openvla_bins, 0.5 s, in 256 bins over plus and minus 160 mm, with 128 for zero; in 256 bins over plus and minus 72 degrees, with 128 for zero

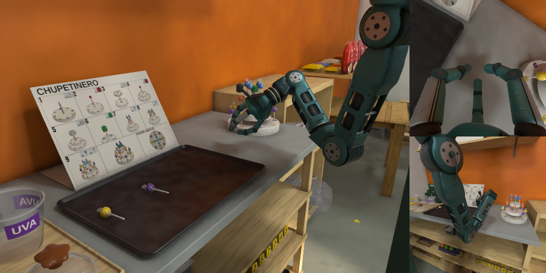R 108 -34 1108, -61 56 56, 58 -17 80, 29, tips 0 -23 153, 20 11 153, -19 11 153. Base. Camera 1237, -1 -94 -33

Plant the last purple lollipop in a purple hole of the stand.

67 146 58 112 128 114 49 128 128 128 128 128 128 128 128 128 128 128 128
